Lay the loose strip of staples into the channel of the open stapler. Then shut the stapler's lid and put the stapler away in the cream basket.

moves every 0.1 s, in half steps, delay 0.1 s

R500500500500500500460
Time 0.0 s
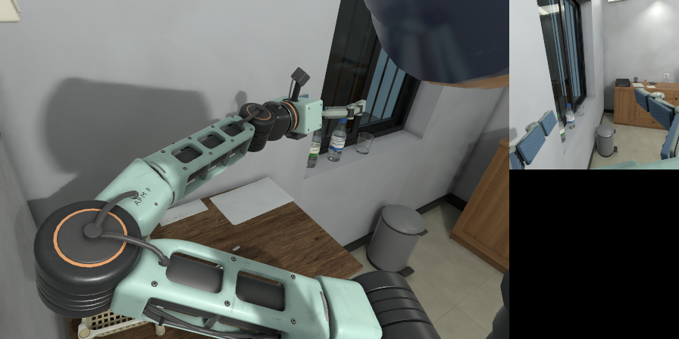C534 R547575435568507573573478435138e460571305

R499502498499504503460
R500508496496510506460
R498514492493516513460
R496518488488524517460
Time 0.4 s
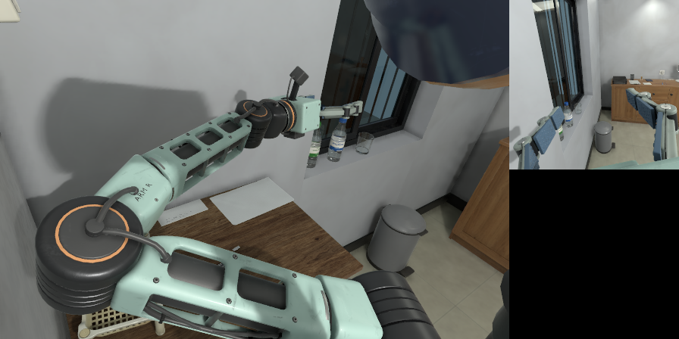C534 R547575434570509571571479433116e460569305

R495520487488528520460
R495522487490530521460
R495524487490530521460
R495522487490530521467
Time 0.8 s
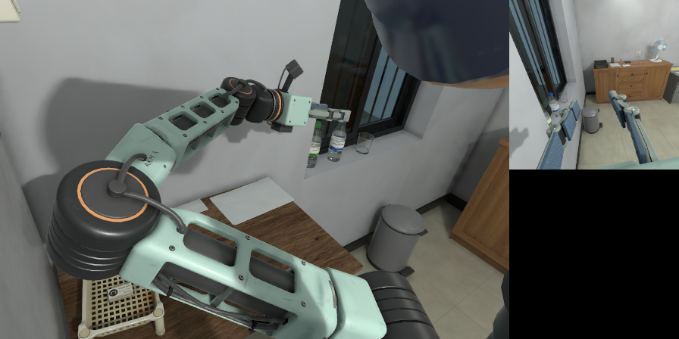C534 R546580431581527552557483420051e463561310

R495522487491530522500e515480546
R495522487491530522500
R494524488493530522500
R495522487495532521500
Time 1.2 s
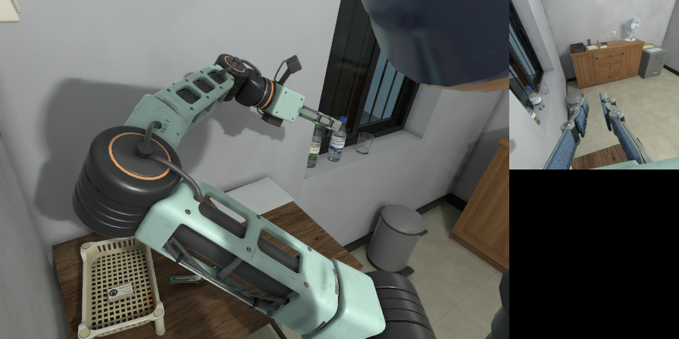C534 R545585428585543531540485410026e467556319

R494524488496532522500
R494522488497532521500
R494524488499532521500
R492524488500532518500e515504553
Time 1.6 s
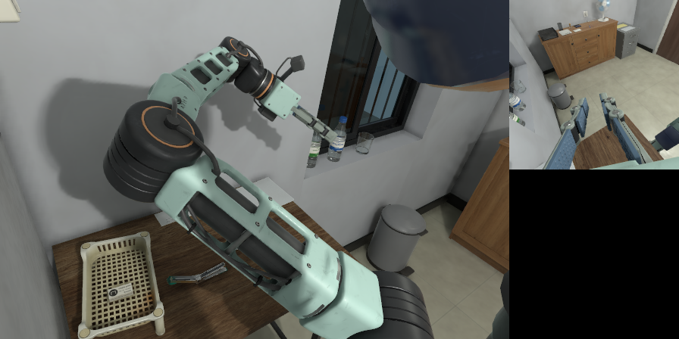C534 R543590425582557509519487403026e471554331

R492524488502532517500e515506551
R492524488503534519500e518504549
R492526488503534519500
R493528490504534516500
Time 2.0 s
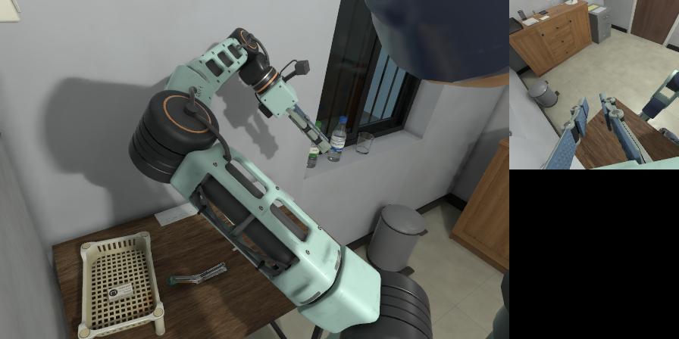C534 R542596422573568490496490401026e474555342

R491526491505534515500
R489526492506534512500
R488526490506534512500
R489528492505536511500e515514535
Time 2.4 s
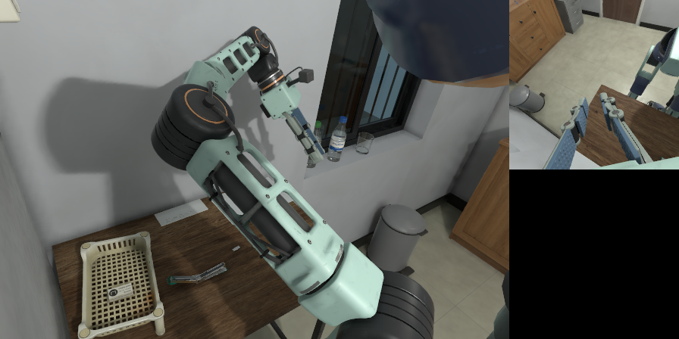C534 R539602420561575475471492405026e479556351

R489526492505536511500e515516535
R488528495506536508500
R487528493505536506500
R487530496505536506500
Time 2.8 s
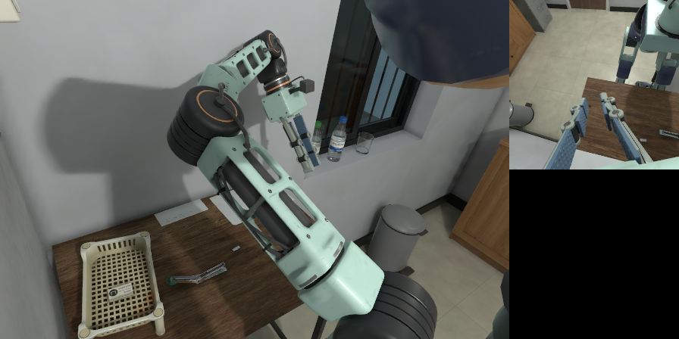C534 R537608419547581464446494416026e482559358

R487530496504536504500
R487530496504538503500e524494521
R485532496503538501500e532480520
R486532498503538501500e534478519
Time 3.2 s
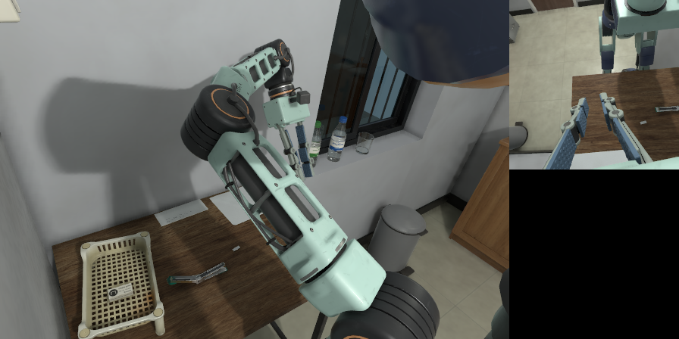C534 R533615418533583455425495434026e486560364

R484530499502536499500e532482520
R483530497500536500500e531490520
R483532497499538498500e530498523
R484534499497538499500e532498524
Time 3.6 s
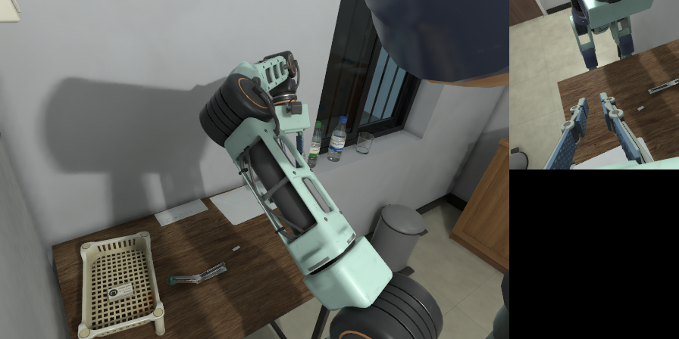C534 R530622417520583447409496458026e493556369

R483532502497538499500e536496527
R483532502495538498500e540496527
R480534501493536499500e542496526
R481534503493536499500e544498525
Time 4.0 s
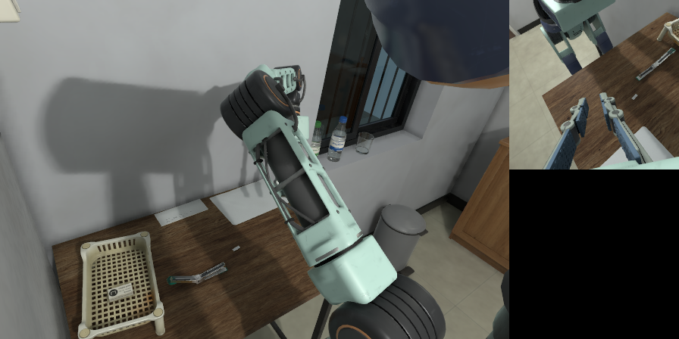C534 R526629417506580441401496486026e501556374

R481532503493538499500e544500525
R481532503491538500500e547502526
R481534503489536501500e542508526
R482534505490536503500e539512525
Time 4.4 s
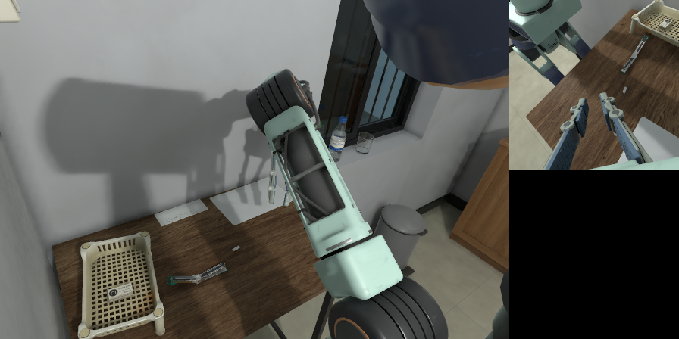C534 R522636418489576436401497514026e511557380

R482534505490536503500e536514522
R480532505488536504500e539512520
R479532506488536504500e539512519
R480534505488536504500
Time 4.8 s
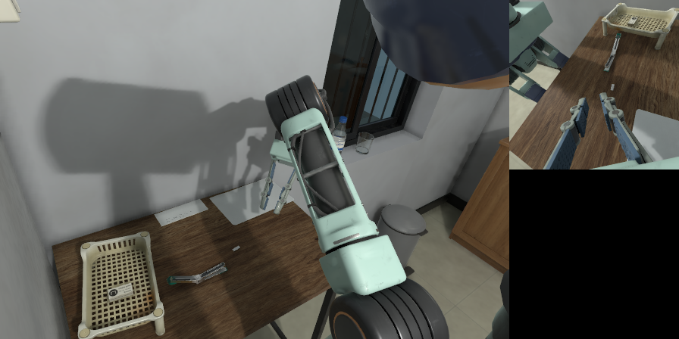C534 R517643419470570435408498540026e519560385

R481534503489536505500e530512516
R482532505488534506500e537510515
R485526505489528505500e532508511
R488520504493522504500e516506505
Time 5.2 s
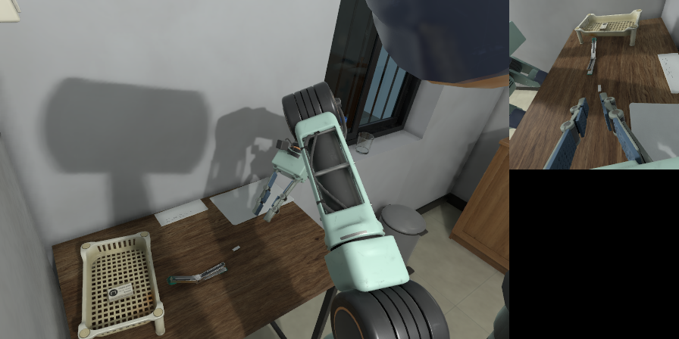C534 R514650420453563438420499560026e526563389

R492510502498512501500
R498504501500504500500
hold
hold
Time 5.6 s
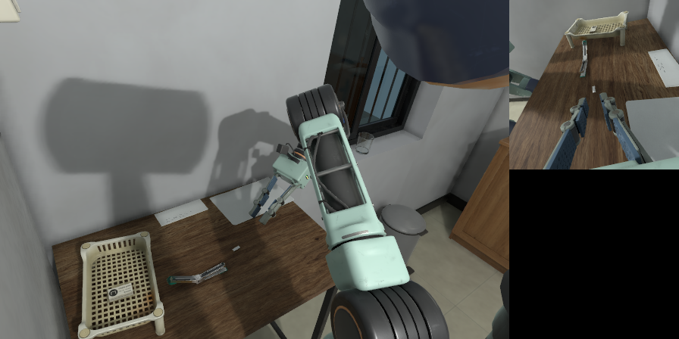C534 R512653420445560442427500568026e528564390

hold
R496502496
R489508488
R479514477500502500500
R470520468500504500500
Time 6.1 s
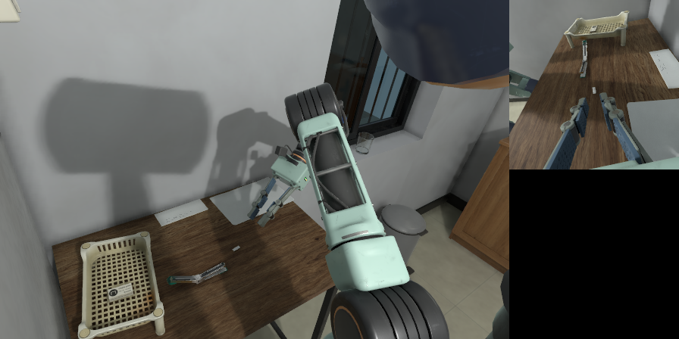C534 R510654418445560442427500569026e527564389

R466524464500504500500
R465524462500504500500
R465524462
R468522463502502499500
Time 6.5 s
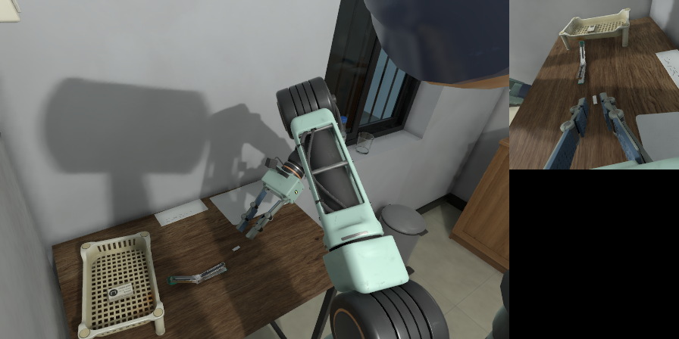C534 R503659410443560444429500571026e523560387

R474520471
R481520480500502500500
R491520491
R498518496
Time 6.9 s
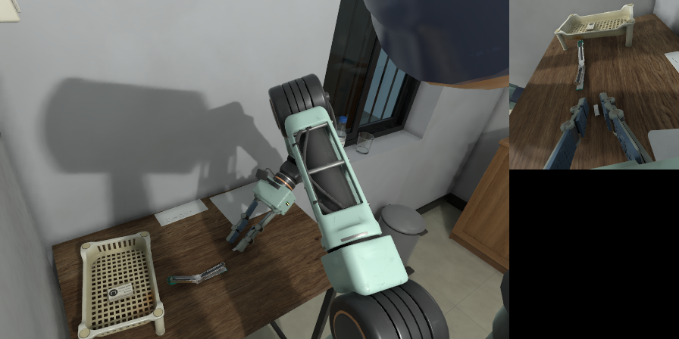C534 R498664405443560445430500572026e519558385

R500512500
R500510500
Re494506501
hold
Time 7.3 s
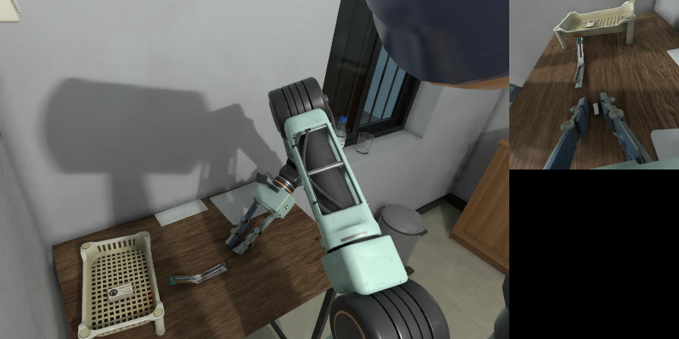C534 R498666404442560444430500572026e519560386

hold
R500504500
R500500500502500499490
R500500500502500499490
R500500500500500500482
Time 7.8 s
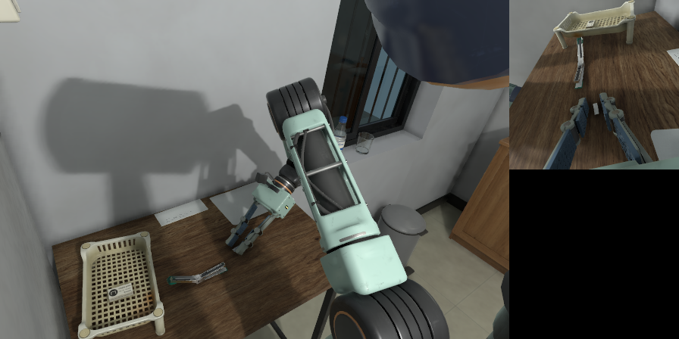C534 R498666404443560444430500572025e518560385

hold
hold
hold
hold
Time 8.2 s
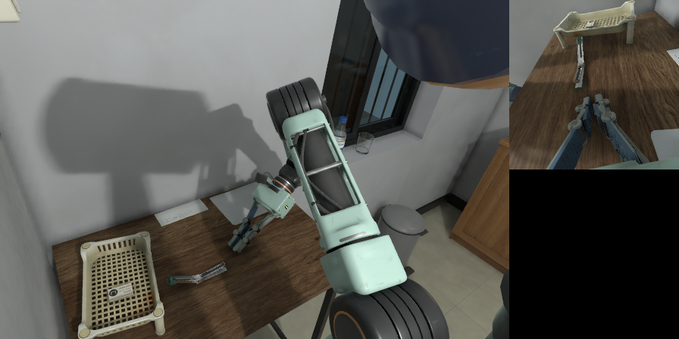C534 R498666404443560444430500572008e518560385

hold
R500492500
R500482500501502502500
R498468496505506506500
R498460492509508513500
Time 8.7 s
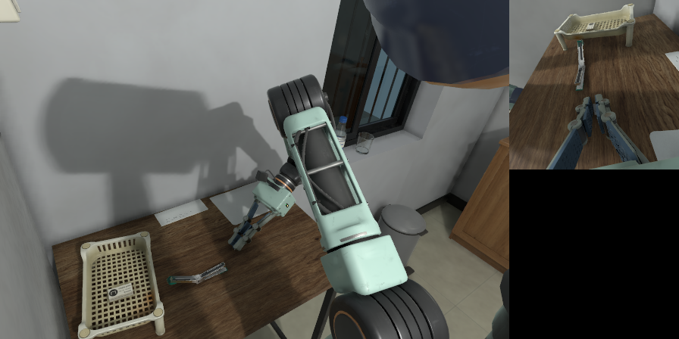C534 R498663404441560446431498573008e519559385

R497466490513512521500
R497478490514514524500
R496484488515514526500
R495488487517514525500
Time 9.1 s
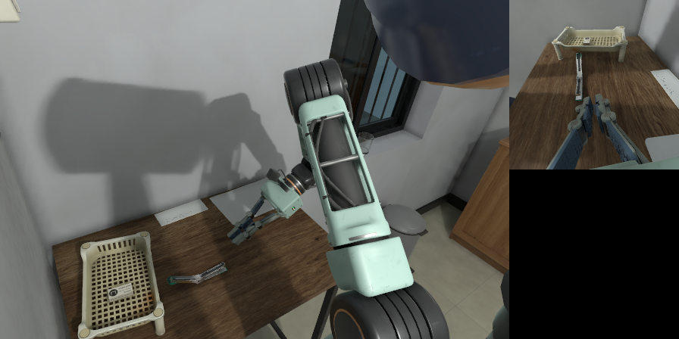C534 R497657402428555458440481578008e524550381

R497492490513512521500
R499494494508508516500
R499498498505504509500
hold
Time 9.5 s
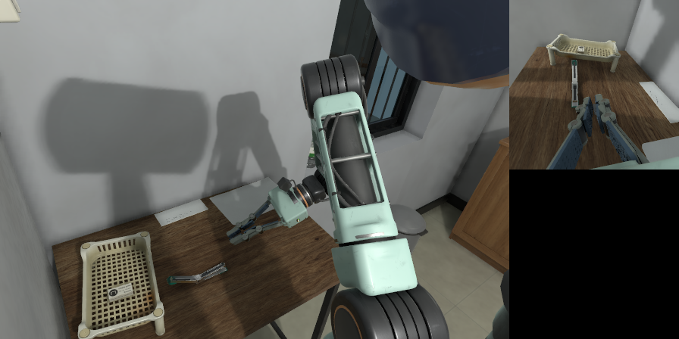C534 R496655400417547469450466580008e530548381

hold
hold
R495500491
R491502482e488496495
R484506468e484492490
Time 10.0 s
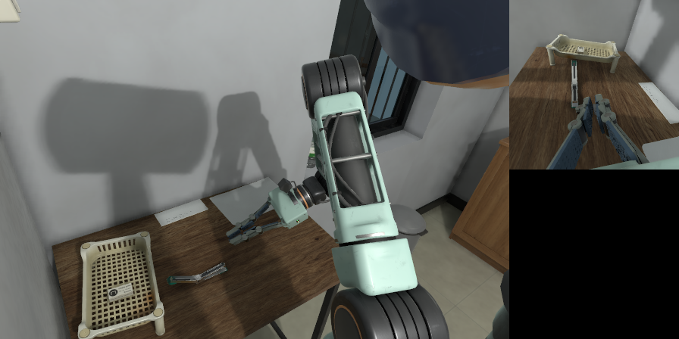C534 R496655400417547469450466580008e531548381

R477508460e485488488
R473510451500502500500e485486488
R474510453
R479510459
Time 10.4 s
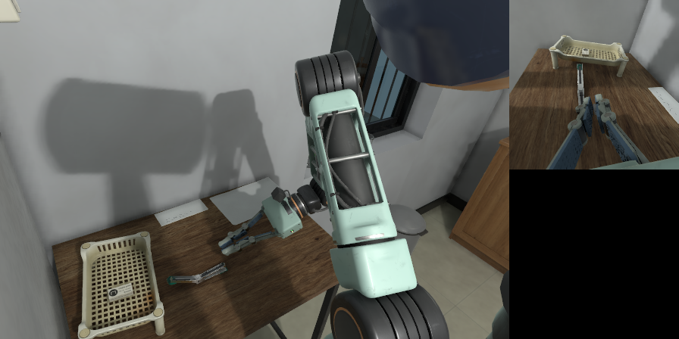C534 R492656392417547469451465580008e527546379

R485510470
R491510482
R495512491
R499512498
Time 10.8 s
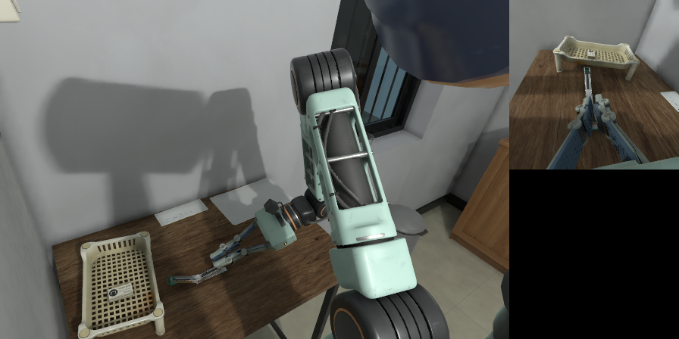C534 R488659384417547470451465580008e526545378

R503510501
R503506501
R501502497
R503500496
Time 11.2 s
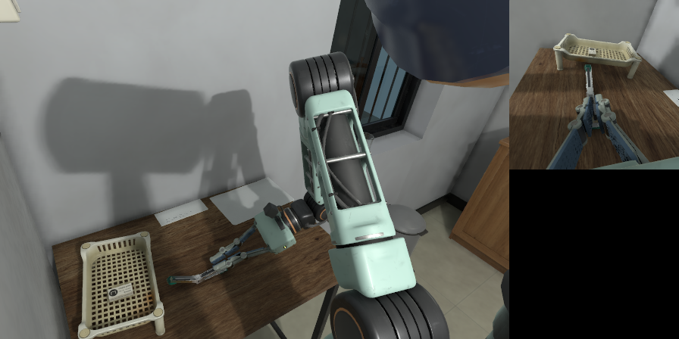C534 R488661384417547470451465580008e525547379

R503500496499500498500
R503500496496500497500
R501500497493502495500
R500500500487500491500
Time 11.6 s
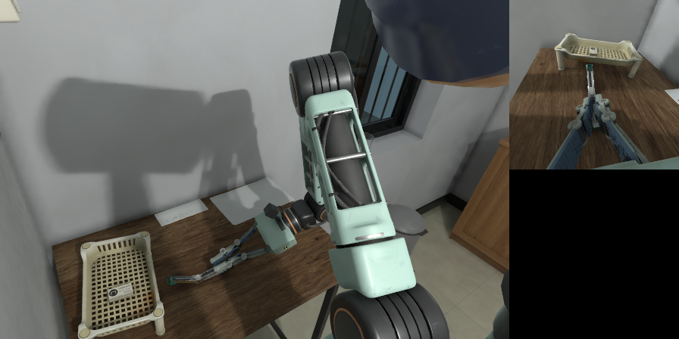C534 R488661383417547469451466580008e525546379

R499500503480498488500
R497500504477498485500
R497500504476498483500
R497502504478500484500
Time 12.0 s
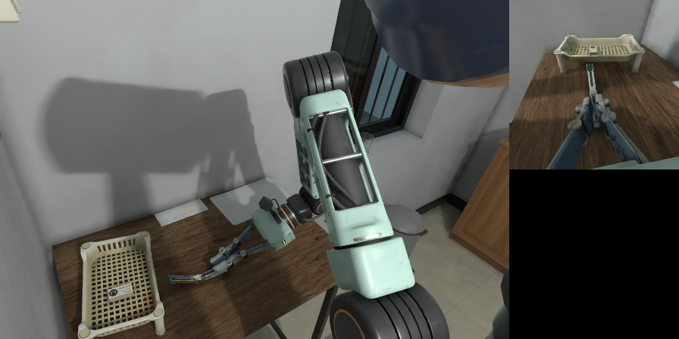C534 R488661383422550462448483584008e522547378

R496502504482500482500
R496502502494500483500
R497502499505500484500
R498502496510500484500
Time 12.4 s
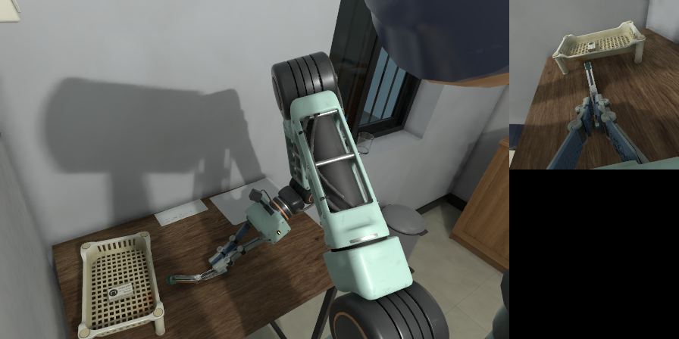C534 R487661384429555456447500585008e518546377

R496502497510500484500e476472465
R497502499508500489500
hold
hold
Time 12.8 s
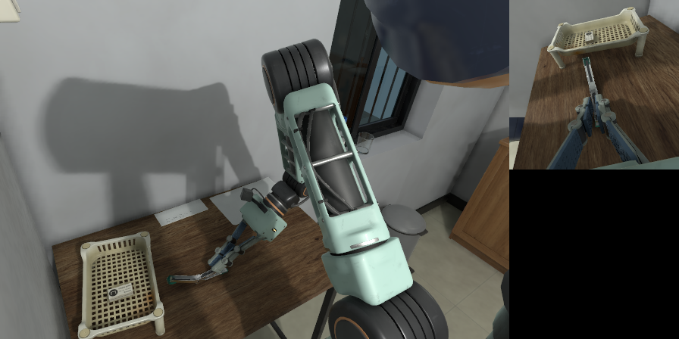C534 R487662384435565460447500585008e514541370

hold
R500500500500500500504
hold
hold
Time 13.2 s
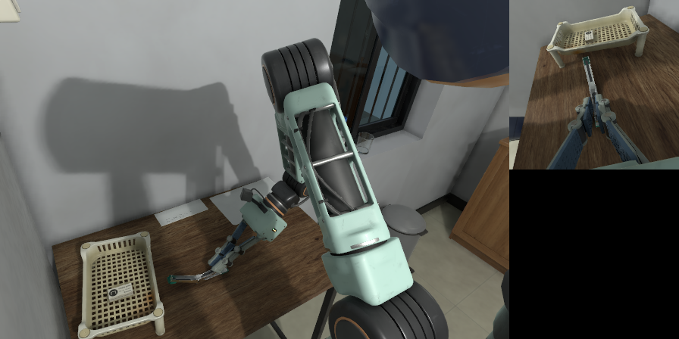C534 R487662384435565460447500585008e514541370

hold
hold
hold
hold
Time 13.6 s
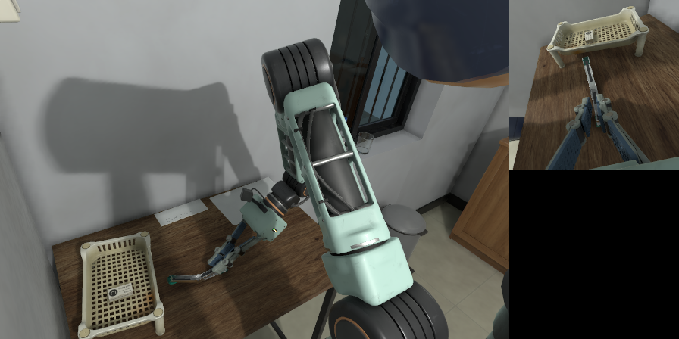C534 R487662384435565460447500585012e514541370

R498492501
R496484497501500497518
R487474491506500490500
R477470485512500483500
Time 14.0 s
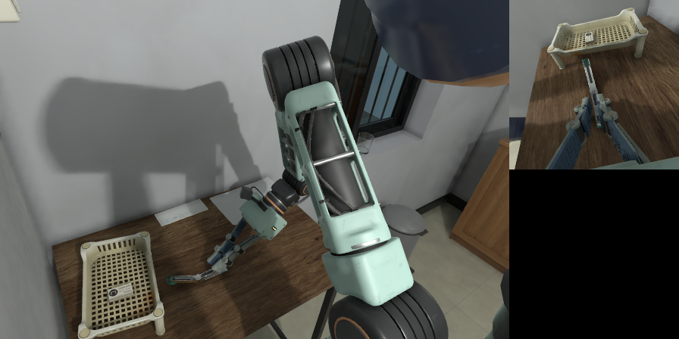C534 R487660384436565460447500585014e514539369

R468474480514500475500
R464482478517500471500
R463486476517500471500
R463488476517500471500
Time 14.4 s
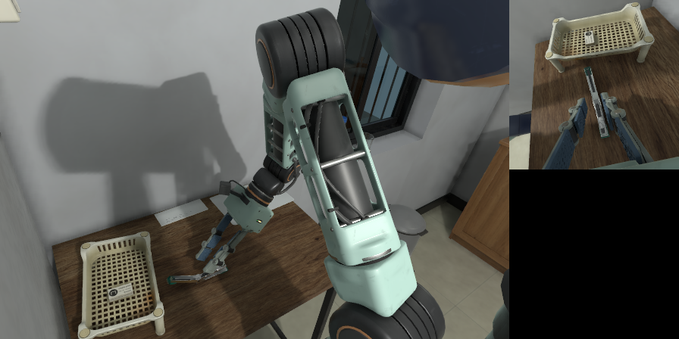C534 R480655380448579468447500585030e511527352

R461490477519500470500
R461492477519500470500
R461494477517502471500
R462494479517502471500
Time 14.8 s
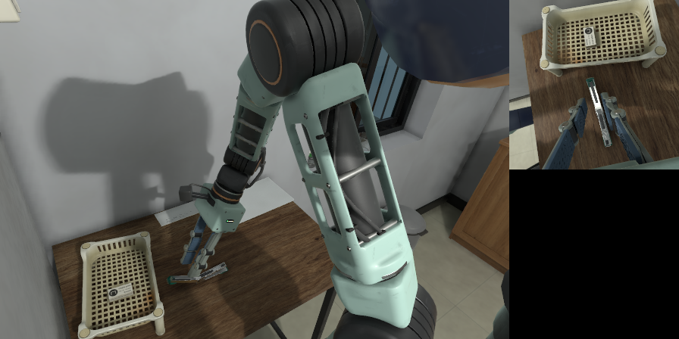C534 R472652374468592480447500585030e509520334

R464496478517500471500
R465498480516500474500
R475498486512502480500
R484498490510502488500
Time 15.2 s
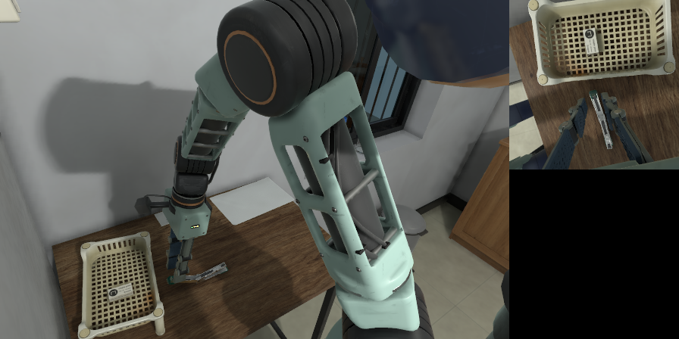C534 R464651370488599492448500585030e503520321

hold
R497500499
hold
hold
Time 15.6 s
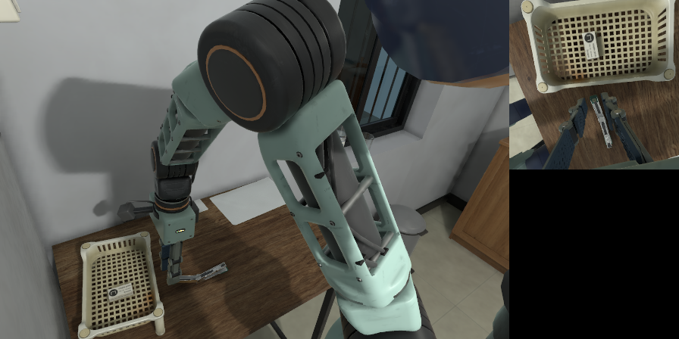C534 R462651368493600497448499586030e501521317

hold
hold
R502508499498498501500
R502516499
R502522499498498501500
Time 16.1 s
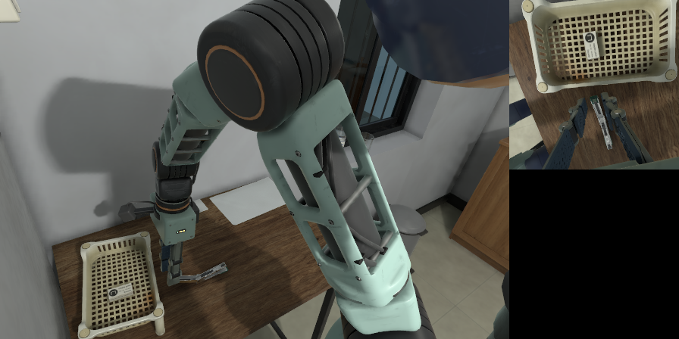C534 R462652368493600496448500585030e500521317

R502522499498496501500
R500520500
R500516500
R500508500
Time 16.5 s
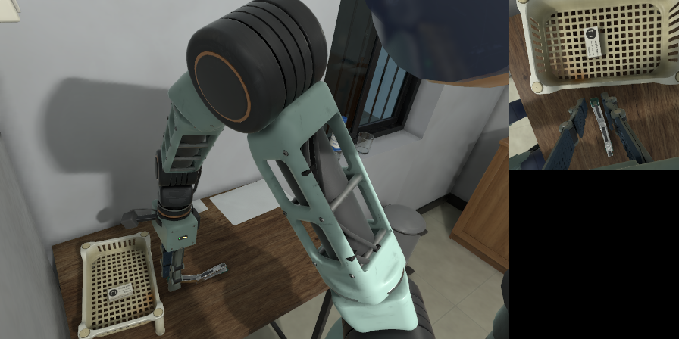C534 R462657368492600495446500584030e498523320

hold
R498500501
R498500501500500500494
R500500500
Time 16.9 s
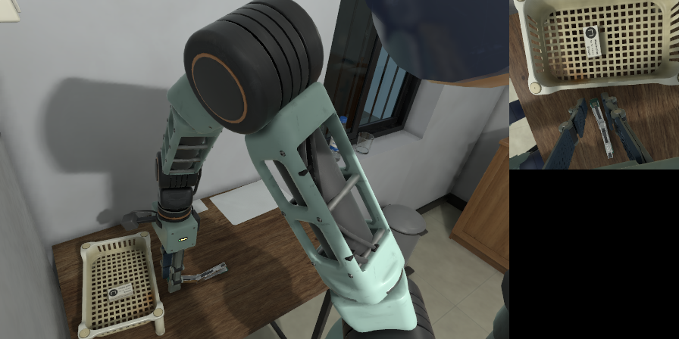C534 R462657368492600495446500584030e497523320

Re497502495
hold
R500500500500500500485
hold
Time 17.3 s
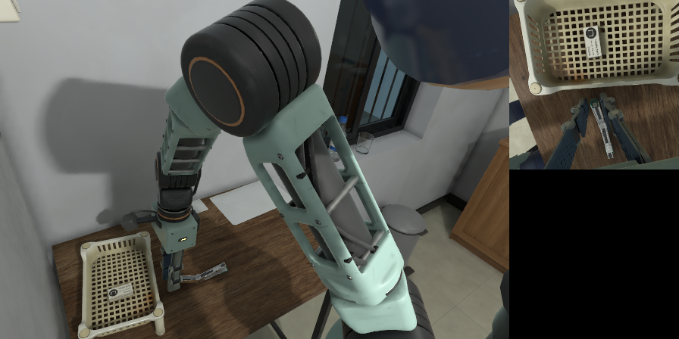C534 R462657368492600495446500584022e497524319

R500500500
hold
R500498500499500503500
R503496501496500506500
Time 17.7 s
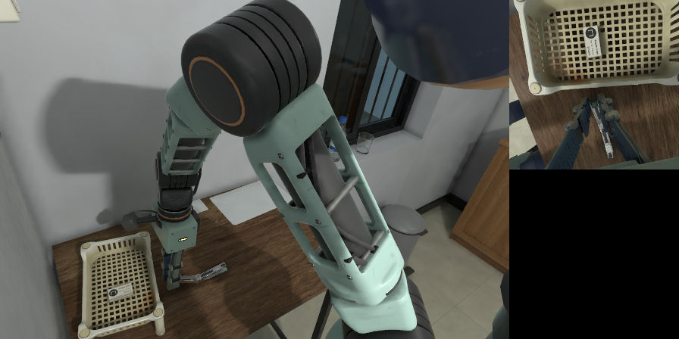C534 R462657368492600495446500584016e497524319

R506494504492500511500
R509490504487500518500
R513488507483500524500
R516486510481500530500
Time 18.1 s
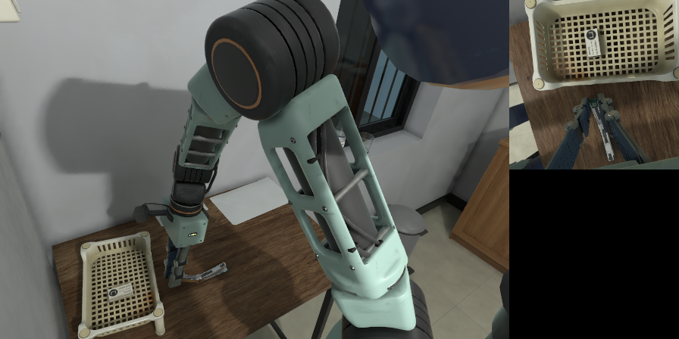C534 R463656369484598489446501584016e501522324

R516486510480500531500
R516486510480500531500
R517488512480500531500
R518490513480500531500
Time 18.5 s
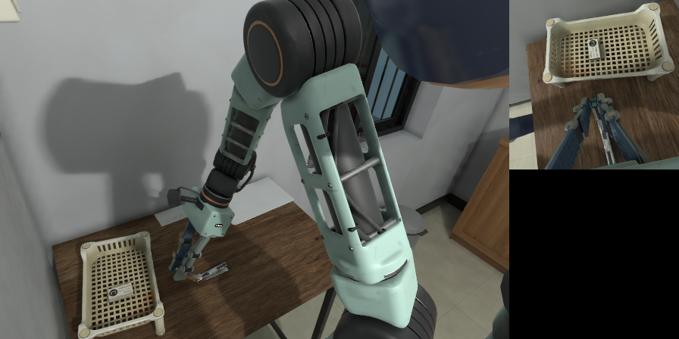C534 R467652371460588474446501584016e509521336

R518490513480500531500
R518492513481500530500
R520494512481500530500
R520496512480500531500
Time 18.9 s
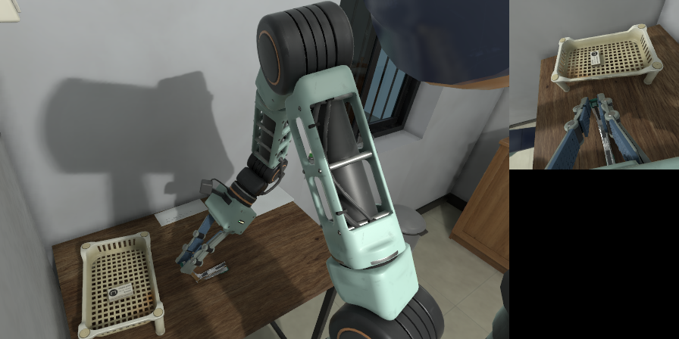C534 R471650374441572462446500584016e512526350

R520498512480500531500
R521500514480500531500e512558577
R521502514481500530500
R520504512481500530500
